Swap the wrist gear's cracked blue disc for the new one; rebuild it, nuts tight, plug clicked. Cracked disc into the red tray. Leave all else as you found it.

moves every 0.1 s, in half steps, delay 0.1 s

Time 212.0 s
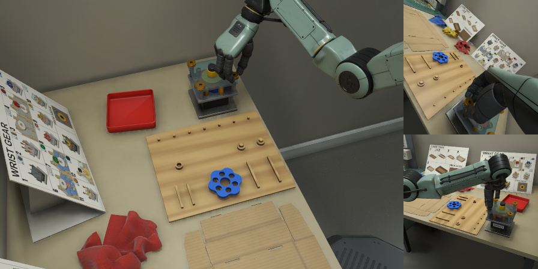C551 R519704474500600500421500439018t519537648i531574649m508574650r487552567e591666430

R504474493500502500500
R512462477500510500500
R519462458500522500500
R528478440498530499500t501519494i499492497m499489495
R533496431498534499500t502522493i499491497m499488495
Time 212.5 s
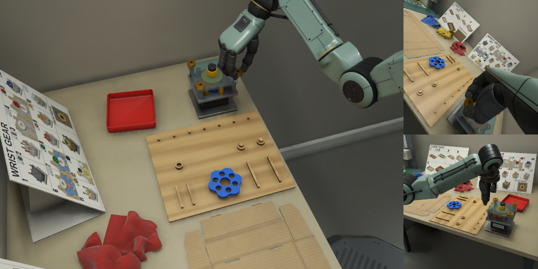C551 R522696468499600501414500449018t518537648i531574649m509574650r487552567e594670426

R533506431498536499500t502524492i498490497m499486494
R530516436498536499500
R524538449498536499500
R517560466500532500500t503524492
R508574484500526500500
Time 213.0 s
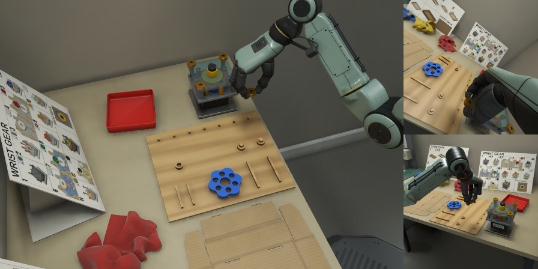C551 R530702451500600500402500481017t518537648i530574649m508574650r487552567e607683406

R502580497500522500500
R500584500500520500500
R500584500500520500500
R500582500502520501500
R500574500502518501500
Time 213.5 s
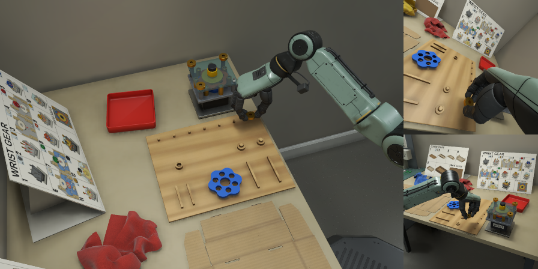C551 R531725450500600499400500502017t519537648i530574649m508573650r487552567e616688394

R500558500502512501500
R500536500
R500516500
Rt502522493m499488495
Rt501516495i499493498m499491496
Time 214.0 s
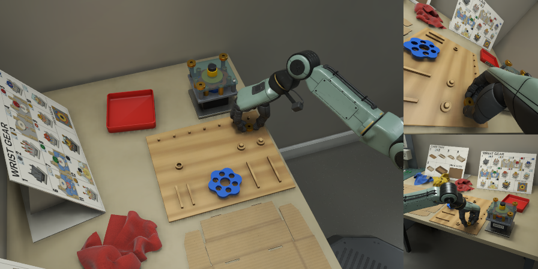C551 R531736450500600500400500509017t519537648i530574649m508573650r487552567e620689390

hold
Rt501510498i499496499m500494498
Rt500502500i500499500m500499500
Rt500499500i500501500m501500500
Rm500501500
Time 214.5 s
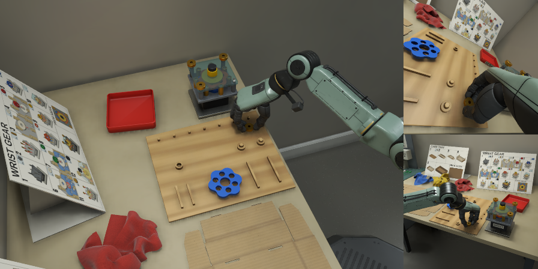C551 R531736450500600500400500509019t519536649i531575650m507574650r487552567e620689390

Ri500501500m500501500
Rt500500499i500501500m500501500
Rt500497500i500504500m500504500
Rt500492500i500509500m500510499r500498505
Rt500493500i500507500r500498506
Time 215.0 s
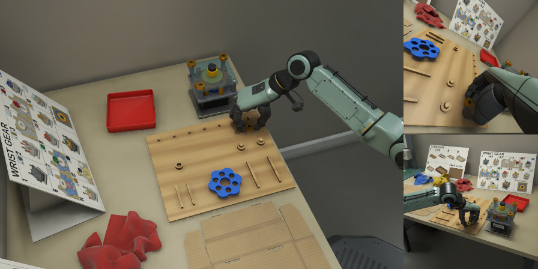C551 R531736450500600500400500509025t519533648i531578650m508577650r487552567e620689390

Rt500497500m500505500r500499506
Rr500499506
Rr500499506
Rr500498505
hold
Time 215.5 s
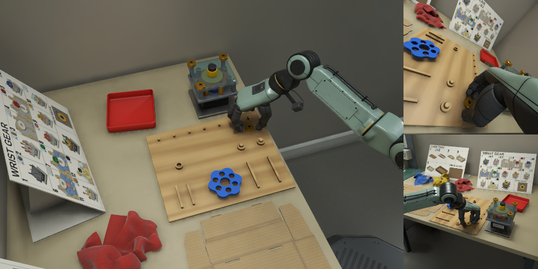C551 R531736450500600500400500509036t519529648i531584650m508584650r487549578e620689390

hold
R500466500500516500500
R500432500500532500500
R501422498500536500500
R501424498498536499500
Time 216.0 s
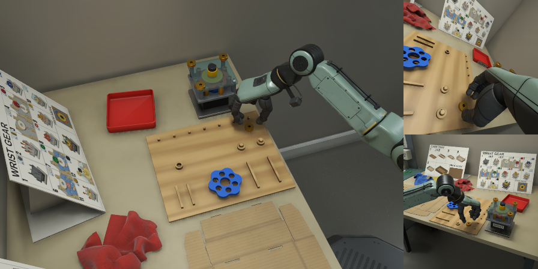C551 R531726450500600500403500525036t519529648i531584650m508584650r487548579e620689388

R500424500498534499500
R499424502500534500500
R499426502501536498500
R498430503501536498500
R494442510500534500500
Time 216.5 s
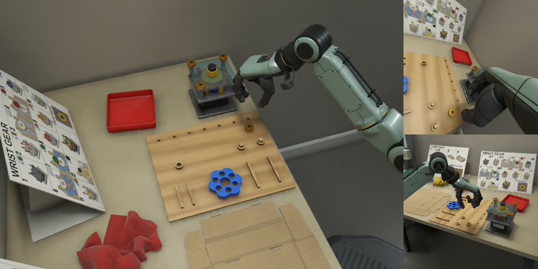C551 R531705450500600500417499556036t519529648i531584650m508584650r487548579e618689389

R490460520498534499500
R487474529498534499500
R485486535501534498500
R485494540501536498500
R484496542500536500500
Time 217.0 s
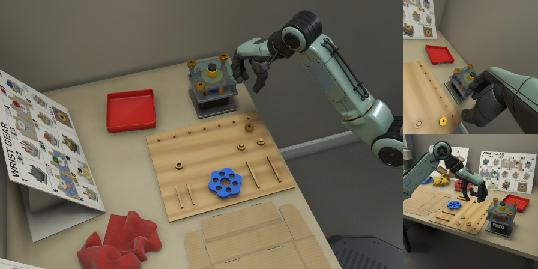C551 R528697458500600500441500580036t519529648i531584650m508584650r487548579e609687393

R484498542500534500500
R484500542501534498500
R483500543503536499500
R483500543502536501500
R484500542500534500500
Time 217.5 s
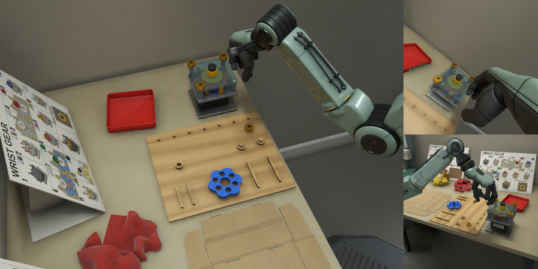C551 R523696470500600500472500596036t519529648i531584650m508584650r487548579e599683399

R484500542501534498500
R484500542503536499500
R484498542502536501500
R484498542500534500500
R484500542501534498500
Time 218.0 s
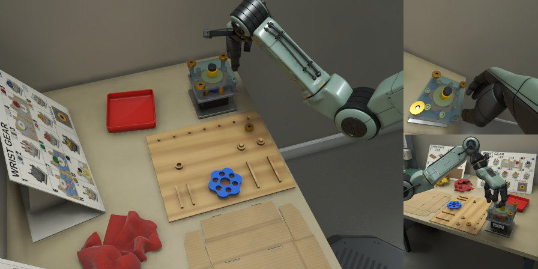C551 R519696481500600500506501600036t519529648i531584650m508584650r487548579e588676406

R483500543503534499500
R483500543502534501500
R484500542500536500500
R484500542500534500500
R487508537502528501500
